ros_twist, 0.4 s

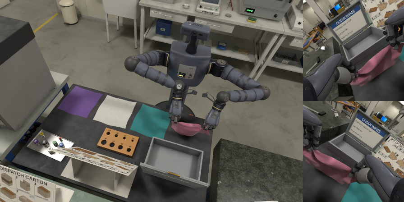R 495 -10 969, 3 14 -99, 100 0 3, 0, tips 11 58 116, 20 40 122, 3 65 124, -13 53 122, -27 55 110. L 510 157 969, 0 -15 -99, -98 17 -3, 0, tips 16 -40 125, 22 -52 126, 6 -53 126, -12 -47 122, -28 -49 109. Base. Camera 1234 -109 2005, -63 -7 -77, -19 98 6

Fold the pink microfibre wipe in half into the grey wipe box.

right_twist: {linear: {x: 0.055, y: -0.069, z: 0.049}, angular: {x: 0.00, y: 0.00, z: -0.02}}
right_gripper: {position: 0.000}
right_thumb: {thumb_x: 0.000, thumb_y: 0.000, thumb_z: 0.000}
right_index: {index_x: 0.000, index_y: 0.000, index_z: 0.000}
right_middle: {middle_x: 0.000, middle_y: 0.000, middle_z: 0.000}
right_ring: {ring_x: 0.000, ring_y: 0.000, ring_z: 0.000}
right_little: {little_x: 0.000, little_y: 0.000, little_z: 0.000}
left_twist: {linear: {x: 0.058, y: -0.065, z: 0.049}, angular: {x: 0.00, y: 0.00, z: -0.02}}
left_gripper: {position: 0.000}
left_thumb: {thumb_x: 0.000, thumb_y: 0.000, thumb_z: 0.000}
left_index: {index_x: 0.000, index_y: 0.000, index_z: 0.000}
left_middle: {middle_x: 0.000, middle_y: 0.000, middle_z: 0.000}
left_ring: {ring_x: 0.000, ring_y: 0.000, ring_z: 0.000}
left_little: {little_x: 0.000, little_y: 0.000, little_z: 0.000}
cmd_vel: {linear: {x: 0.000, y: 0.000}, angular: {z: 0.000}}
